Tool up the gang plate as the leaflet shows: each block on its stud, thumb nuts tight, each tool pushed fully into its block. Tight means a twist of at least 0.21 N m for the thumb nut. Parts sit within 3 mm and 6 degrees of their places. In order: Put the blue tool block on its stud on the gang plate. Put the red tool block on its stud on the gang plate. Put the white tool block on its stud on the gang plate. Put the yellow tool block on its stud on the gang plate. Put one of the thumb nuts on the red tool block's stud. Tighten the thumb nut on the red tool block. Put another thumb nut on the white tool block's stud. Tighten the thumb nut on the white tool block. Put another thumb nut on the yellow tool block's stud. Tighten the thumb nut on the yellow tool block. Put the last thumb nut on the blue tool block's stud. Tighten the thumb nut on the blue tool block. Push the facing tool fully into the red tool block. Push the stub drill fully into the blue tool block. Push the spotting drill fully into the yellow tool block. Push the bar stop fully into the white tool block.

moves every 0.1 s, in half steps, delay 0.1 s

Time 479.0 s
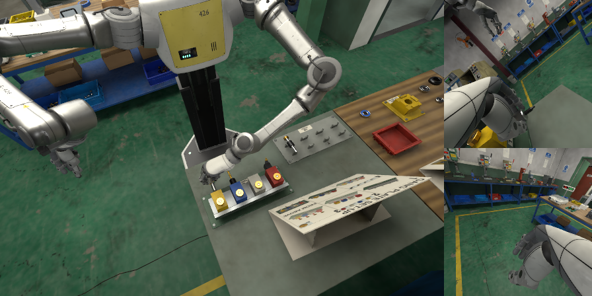C557 R373637326489593464411507545033t515526634i526575635m507575635r489543571e337563378 L470701345474595482588531537020t515472634i525437636m507436635r489454560e574624401

L501496493t499472491
L502496495498498501500t499472491
L505498496t499472491
L506498498t499472491
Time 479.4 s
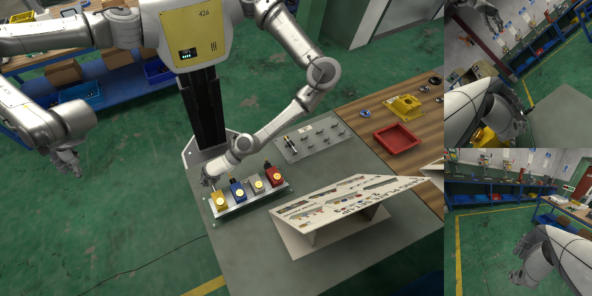C557 R373637326489593464411507545033t515526634i526575635m507575635r489543571e337563378 L471701343475595481587531538020t515472634i525437636m507436635r489454560e574625401

L505496496t499472491
L503496497t499472491
L503496497t499472491
Lt499472491
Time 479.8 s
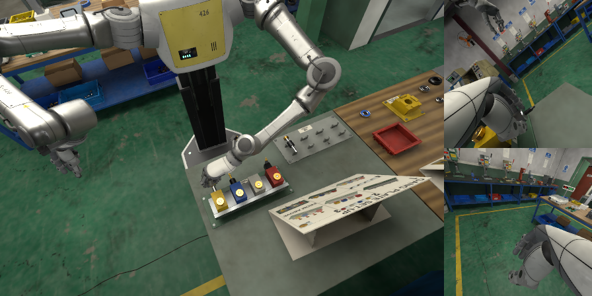C557 R373637326489593464411507545033t515526634i526575635m507575635r489543571e337563378 L471701342475595481587531538020t515472634i525437636m507436635r489454560e573625401

Lt499472491
Lt499472491
Lt499472491
Lt499472491
L503498501t499472491
L504498498t499472491
L505496496t499472491
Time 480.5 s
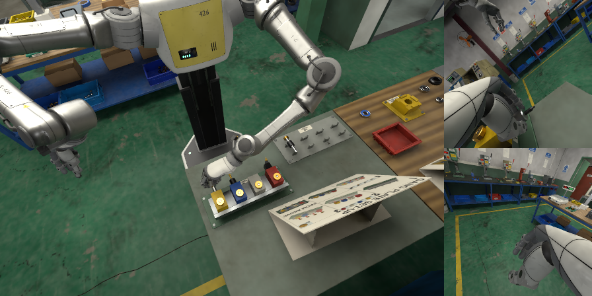C557 R373637326489593464411507545033t515526634i526575635m507575635r489543571e337563378 L472701341475595481587531538020t515472634i525437636m507436635r489454560e573625401

L504496494t498473491
L505496491t498472491
L505498491t498472491
L505498491t498472491
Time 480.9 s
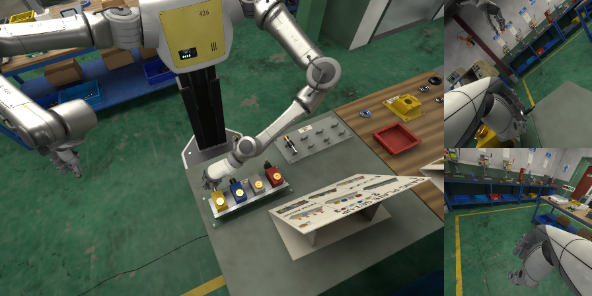C557 R373637326489593464411507545033t515526634i526575635m507575635r489543571e337563378 L472701339475595481587531538020t515472634i525437636m507436635r489454560e573624400

L504496494t498472491
L506496493t498472491
L506498493t498472491
L505498491t498472491
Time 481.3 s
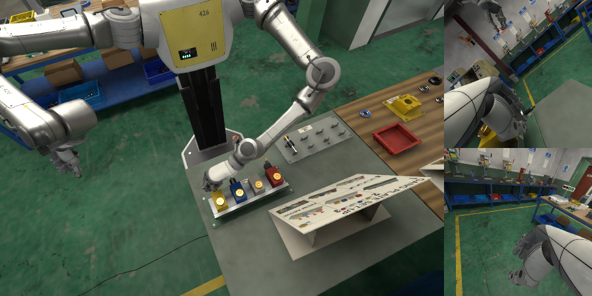C557 R373637326489593464411507545033t515526634i526575635m507575635r489543571e337563378 L473701337475595481587531538020t515472634i525437636m507436635r489454560e573624400

L505496491t498472491i498514495
L506496493t498472491
L506498493t498472491
L504498494t498472491
